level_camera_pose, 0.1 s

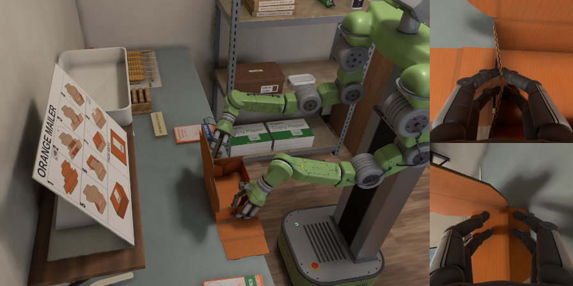R 23 1009 1086, -34 50 -80, -12 82 57, 38, tips 18 -27 147, 18 27 147, -18 27 147, -18 -26 145. L 112 1082 861, -56 82 -12, -22 -1 97, 0, tips 19 4 146, 18 -10 146, -18 -7 145, -18 7 146. Base. Camera 1889, 2 66 75, 100 -3 0
R506752521466550420488582557038t500500500i500500500m500500500r500500500 L528770465444582488478499597000t500500500i500500500m500500500r500500500 B500500500

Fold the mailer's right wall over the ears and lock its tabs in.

R506754519463562431485570570042t500499500i500502500m500502500r500491502 L529773465444582488478499598000t499488494i500519490m500520491r500480491
